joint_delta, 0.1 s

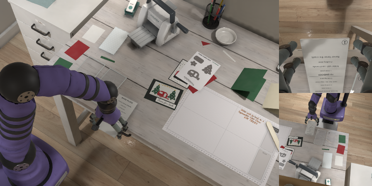R joints 35 10 8 133 -2 37 -117, 353 -154 12, 0 0 -100, -4 100 0, 102, tips 18 -59 146, 18 59 147, -18 59 147, -18 -59 147. Torso joints 345. Camera -90 -507 1187, 46 24 -85, 53 -85 5

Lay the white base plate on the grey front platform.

R499505499502498494503501t500501500i500500500m500501500r500500500
